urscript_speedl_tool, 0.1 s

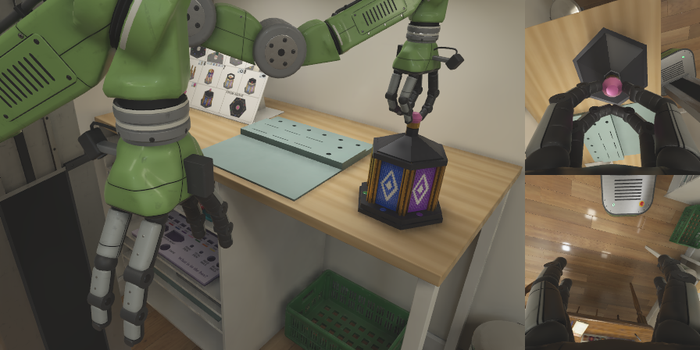R -89 276 319, 0 100 0, 45 0 89, 126, tips 18 -74 147, 18 74 147, -18 74 147, -18 -74 147. L 311 281 825, 0 100 0, -83 0 -56, 22, tips 18 18 146, 18 -20 146, -18 -5 141, -18 4 140. Base. Camera 501, 0 46 89, 100 -1 0

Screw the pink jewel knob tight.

speedl(in_tool([0.000, 0.000, 0.000, 0.00, 0.00, 0.00]), a=5) # right
rq_move(0) # right
set_thumb([0.000, 0.000, 0.000]) # right
set_index([0.000, 0.000, 0.000]) # right
set_middle([0.000, 0.000, 0.000]) # right
set_ring([0.000, 0.000, 0.000]) # right
speedl(in_tool([-0.010, -0.028, 0.000, 0.00, 0.00, 1.48]), a=5) # left
rq_move(239) # left
set_thumb([0.000, 0.000, 0.000]) # left
set_index([0.000, 0.000, 0.000]) # left
set_middle([0.000, 0.000, 0.000]) # left
set_ring([0.000, 0.000, 0.000]) # left
set_base([0.000, 0.000, 0.00])
